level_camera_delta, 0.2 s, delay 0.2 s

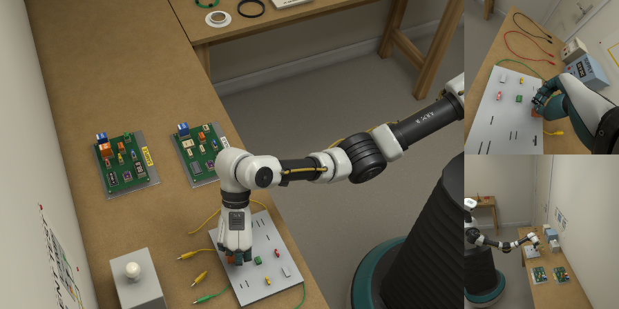R 16 1070 527, -1 100 0, 1 0 -100, 9, tips 15 34 125, 24 58 125, 6 57 125, -10 40 59, -21 40 53. Base. Camera 1140, -1 80 60, 100 1 0

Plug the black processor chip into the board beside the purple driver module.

R468487573500533500491t501508497i499496499m500495498r500502498l500501498 B500500500
